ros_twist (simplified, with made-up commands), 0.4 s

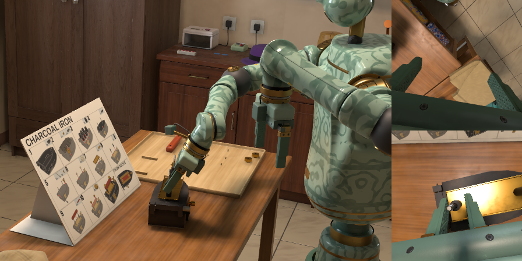R 541 86 894, 49 -4 -87, -8 -100 0, 27. L 315 363 1117, -1 -1 -100, -30 96 -1, 110. Base. Camera 499 1715 1635, -1 -94 -33, -100 -1 6

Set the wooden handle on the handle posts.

right_twist: {linear: {x: 0.001, y: -0.003, z: 0.156}, angular: {x: 0.00, y: 0.00, z: -0.02}}
right_gripper: {position: 0.027}
left_twist: {linear: {x: 0.000, y: 0.000, z: 0.000}, angular: {x: 0.00, y: 0.00, z: 0.00}}
left_gripper: {position: 0.110}
cmd_vel: {linear: {x: 0.000, y: 0.000}, angular: {z: 0.000}}
